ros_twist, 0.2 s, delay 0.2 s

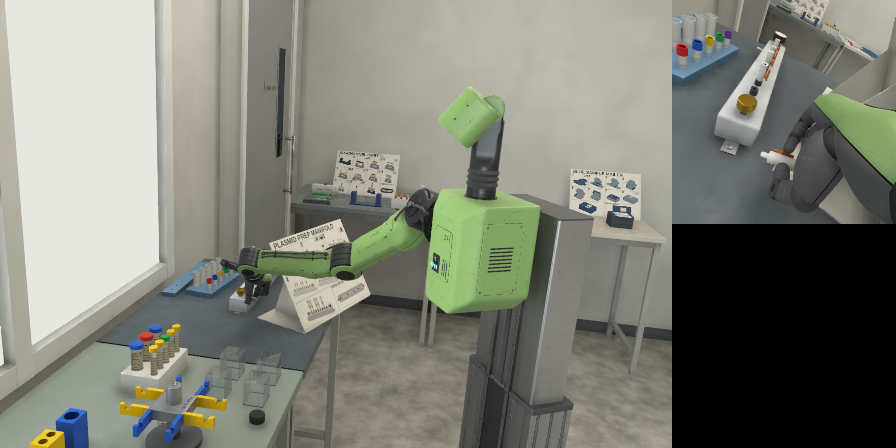R 395 -686 69, 8 -18 -98, -61 -79 10, 7, tips 18 31 107, 18 62 108, 6 44 68, -10 42 60. Base. Camera 747 1072 803, -32 -91 -25, -95 32 6

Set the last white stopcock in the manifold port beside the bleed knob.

twist: {linear: {x: 0.031, y: 0.012, z: 0.064}, angular: {x: 0.00, y: 0.33, z: 0.64}}
gripper: {position: 0.004}
thumb: {thumb_x: 0.000, thumb_y: 0.000, thumb_z: 0.000}
index: {index_x: 0.000, index_y: 0.000, index_z: 0.000}
middle: {middle_x: 0.000, middle_y: 0.000, middle_z: 0.000}
ring: {ring_x: 0.000, ring_y: 0.000, ring_z: 0.000}
cmd_vel: {linear: {x: 0.000, y: 0.000}, angular: {z: 0.00}}
